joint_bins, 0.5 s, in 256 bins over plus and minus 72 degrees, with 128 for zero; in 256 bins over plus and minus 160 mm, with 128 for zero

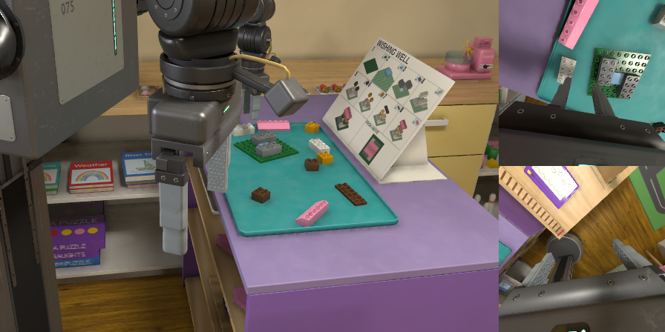R joints 145 45 -133 114 -76 33 150, 451 -368 1150, 0 0 -100, 0 -100 0, 110. L joints 92 101 -111 110 -72 -7 -38, 251 618 864, 0 0 -100, 69 -73 0, 40. Torso joints 752. Base. Camera 610 -821 1437, -21 87 -45, 96 26 5

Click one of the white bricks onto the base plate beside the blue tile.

128 128 128 128 128 128 128 255 131 134 115 123 139 126 109 106 128 128 128 128
